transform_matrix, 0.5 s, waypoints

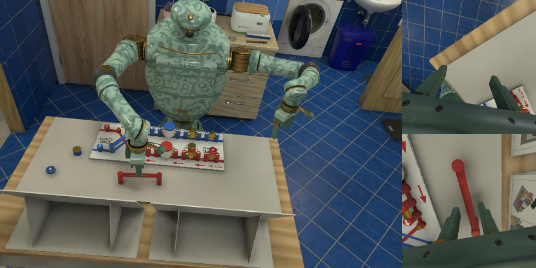R 633 -132 95, -1 1 -100, 100 8 -1, 33. L 422 416 173, 0 1 -100, 71 -71 -1, 79. Base. Camera 1419 24 1045, -73 5 -68, -3 99 11
right matrix: -0.083 0.997 -0.008 0.633 0.997 0.083 0.011 -0.132 0.012 -0.007 -1.000 0.095; gripper: 0.033
left matrix: 0.706 0.708 -0.001 0.422 0.708 -0.706 0.007 0.416 0.005 -0.005 -1.000 0.173; gripper: 0.079
base: 0.000 0.000 0.000

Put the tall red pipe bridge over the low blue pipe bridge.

right matrix: -0.082 0.997 -0.007 0.632 0.997 0.082 0.011 -0.133 0.011 -0.006 -1.000 0.061
left matrix: 0.706 0.708 -0.001 0.422 0.708 -0.706 0.007 0.416 0.004 -0.006 -1.000 0.173
